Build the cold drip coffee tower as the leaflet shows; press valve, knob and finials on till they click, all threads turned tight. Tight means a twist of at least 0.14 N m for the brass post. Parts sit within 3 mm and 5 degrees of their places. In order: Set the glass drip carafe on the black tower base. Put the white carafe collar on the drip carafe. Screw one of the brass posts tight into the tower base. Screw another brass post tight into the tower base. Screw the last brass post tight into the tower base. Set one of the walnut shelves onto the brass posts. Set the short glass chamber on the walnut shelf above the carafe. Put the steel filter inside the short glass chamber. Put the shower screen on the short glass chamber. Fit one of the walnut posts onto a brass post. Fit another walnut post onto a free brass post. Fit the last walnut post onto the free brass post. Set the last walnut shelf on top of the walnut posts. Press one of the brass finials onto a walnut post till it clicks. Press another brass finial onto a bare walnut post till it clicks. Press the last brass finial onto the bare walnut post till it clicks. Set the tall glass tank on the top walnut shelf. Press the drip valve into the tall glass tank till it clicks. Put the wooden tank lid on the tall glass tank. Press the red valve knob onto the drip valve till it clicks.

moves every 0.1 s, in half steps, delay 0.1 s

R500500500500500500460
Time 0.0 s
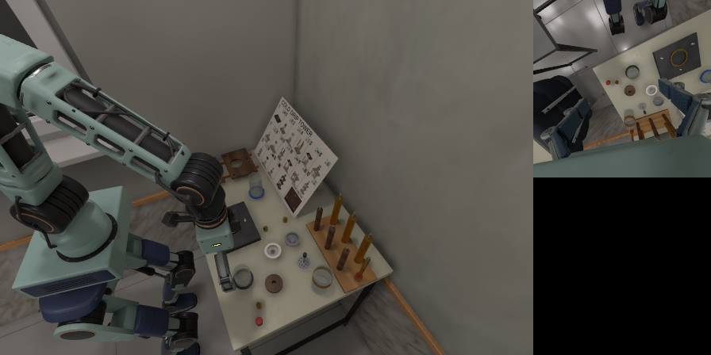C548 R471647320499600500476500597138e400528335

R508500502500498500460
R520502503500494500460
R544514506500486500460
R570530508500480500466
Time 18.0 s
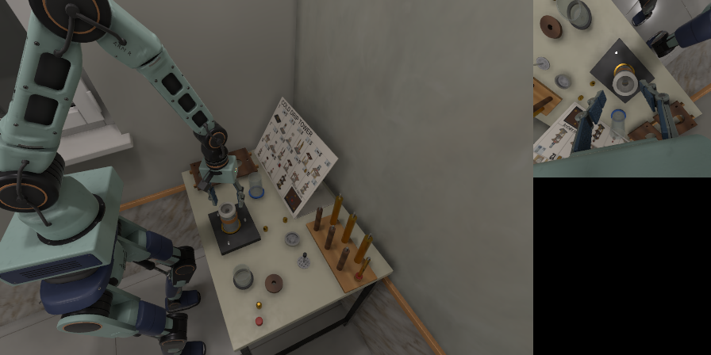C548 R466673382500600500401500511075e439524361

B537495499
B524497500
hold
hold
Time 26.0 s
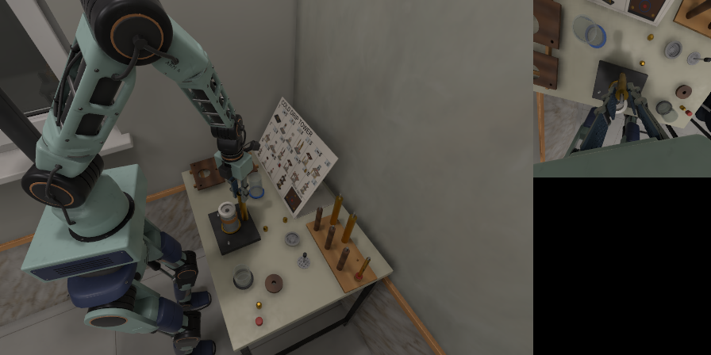C548 R472672387500600499583500444024e456526346

R502512499502500501500
hold
hold
hold
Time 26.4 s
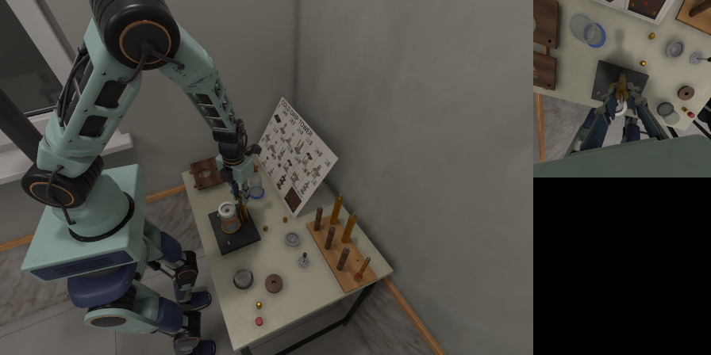C548 R472674386499600500583501444024e458527346

R500500500501530498500
R500500500501564498500
R499500502500588500500
R499500502500602500500
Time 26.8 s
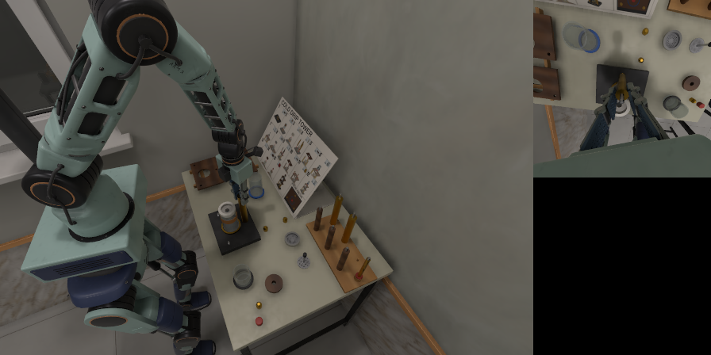C548 R472674386500600500561500421024e456526350

R499500502500610500500
R501500502500612500500
R501500502500612500500
R501500502501612498500
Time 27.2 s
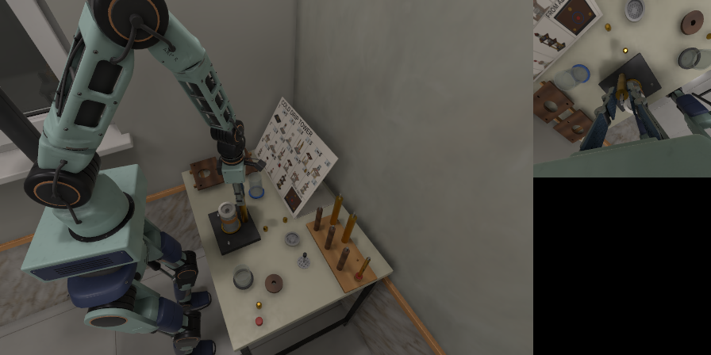C548 R472674386500600500482500402024e451524358

R501500502501610498500e477494541
R501500502501612498500
R501500502501610498500
R501500502501610498500
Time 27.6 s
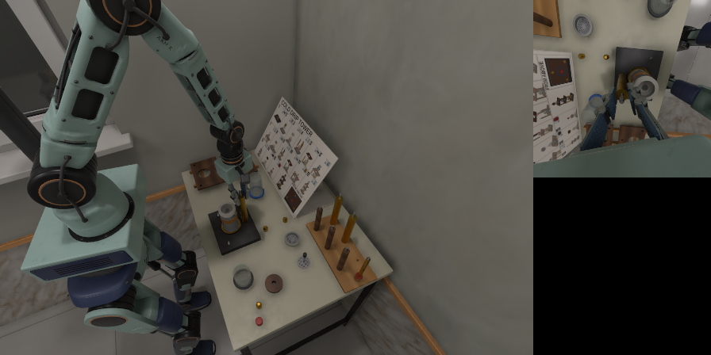C548 R472674386501600499421500439024e448523364

R502500501501612498500
R502500501501612498500
R502500501501612498500e481502534
R502500501501610498500
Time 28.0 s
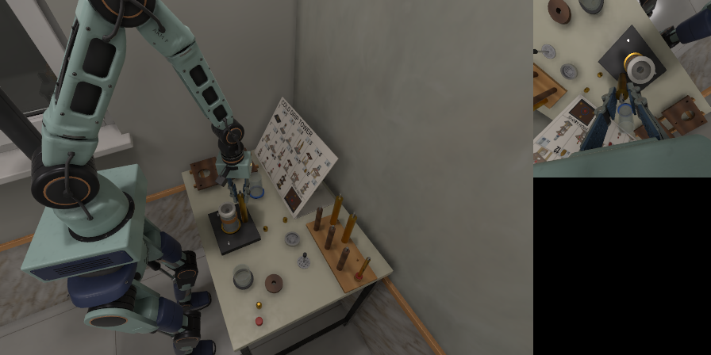C548 R472674386500600499404500529024e444523372

R502500501501610498500
R502500501500610500500
R502500501500610500500e478508536
R502500501500612500500
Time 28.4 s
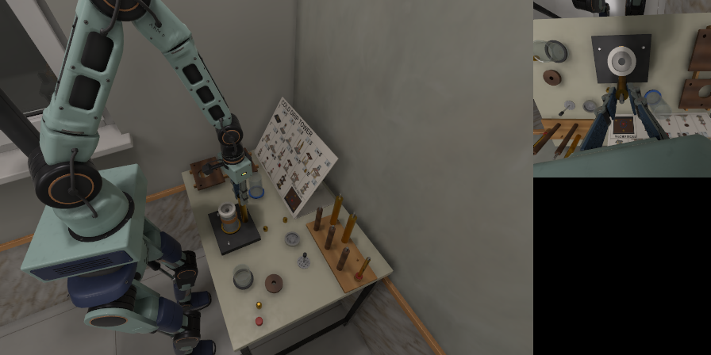C548 R473674386499600499458501591024e440524379

R502500501500610500500
R502500501501610498500
R500500500501610498500
R500500500500612500500
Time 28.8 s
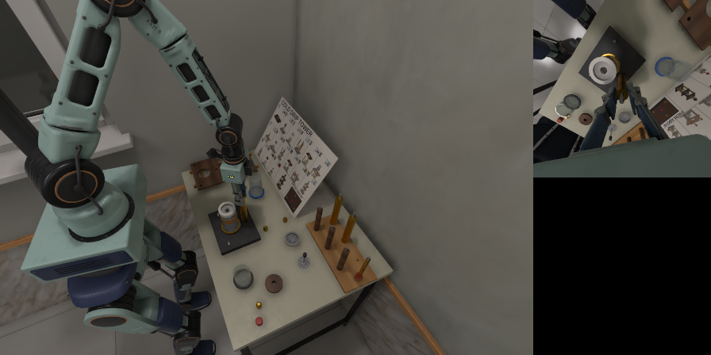C548 R473674386499600499530501596024e437525384

R502500501500610500500
R500500500500612500500
R500502500500610500500
R499502502500610500500
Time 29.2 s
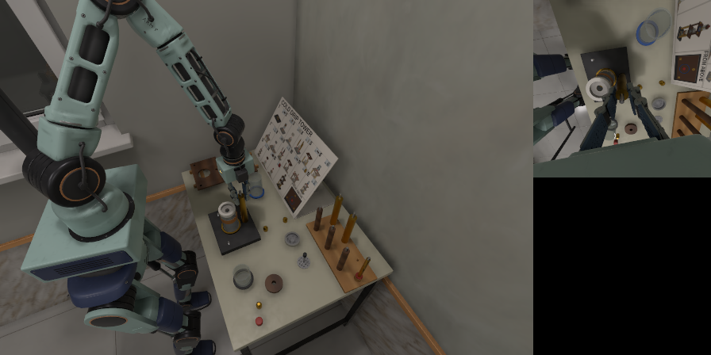C548 R473674386499600500591501541024e432527391

R499502502500612500500e473520540
R499502502500608500500
R501502502500592500500
R501500502500572500500
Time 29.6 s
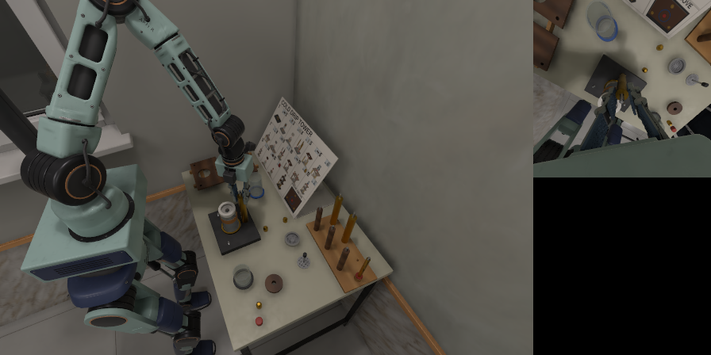C548 R472674386500600501588501452024e426531400

R501500502500542500500
hold
hold
hold
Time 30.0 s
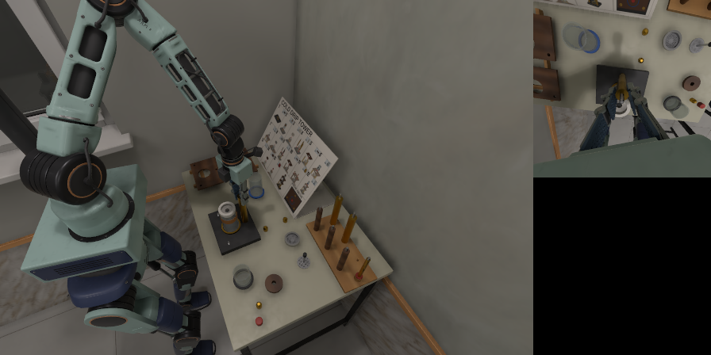C548 R472674386500600501572501430024e425532401

R501502502500498500512
hold
hold
hold
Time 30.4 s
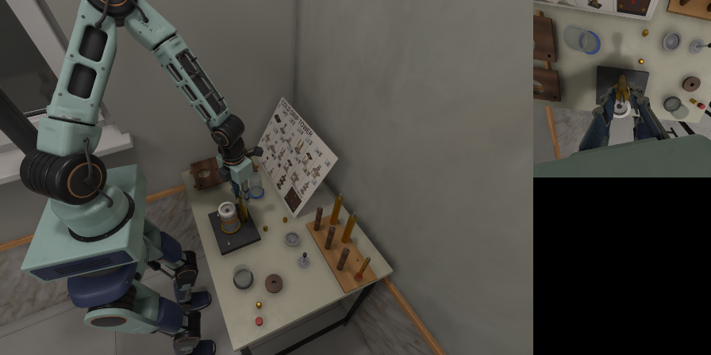C548 R473675387500600501572501431036e425532401

hold
hold
R499500498499482502500
R500500500500454500500
